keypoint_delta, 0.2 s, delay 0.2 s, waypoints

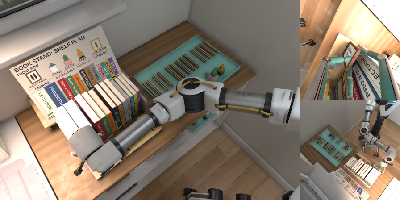R -228 877 279, -16 97 19, -62 -25 74, 33, tips 0 1 196, 30 17 200, -29 18 200. Base. Camera 1007, 0 85 52, 100 0 0

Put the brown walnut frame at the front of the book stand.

R500506500491496511509504489t500509496i495491498m504491498 B500500500
